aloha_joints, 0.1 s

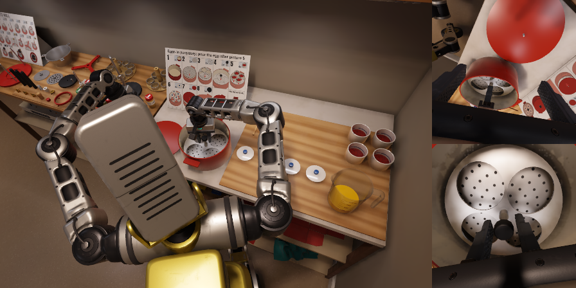R joints 96 16 -106 76 -81 77 -113, 507 -59 86, 0 0 -100, 16 99 0, 34. L joints 107 28 -105 55 124 -88 -74, 566 175 231, -6 -31 -95, 98 -18 0, 110. Torso joints 378. Base. Camera -163 -129 964, 59 2 -81, -12 -99 -12
[1.871, 0.491, -1.833, 0.963, 2.163, -1.542, -1.299, 1.00, 1.668, 0.283, -1.852, 1.323, -1.417, 1.350, -1.970, 0.31, 0.378, 0.000, 0.000, 0.000]

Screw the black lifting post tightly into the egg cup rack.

[1.871, 0.491, -1.833, 0.963, 2.163, -1.542, -1.299, 1.00, 1.670, 0.282, -1.855, 1.323, -1.415, 1.349, -1.883, 0.00, 0.378, 0.000, 0.000, 0.000]
